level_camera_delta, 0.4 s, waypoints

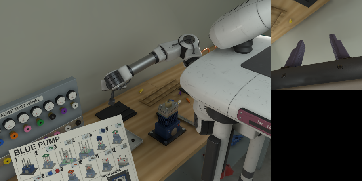R -133 704 1127, -11 63 77, -99 0 -15, 56. Base. Camera 1751, -2 54 84, 100 3 0

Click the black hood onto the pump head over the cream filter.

R398507525501423502503
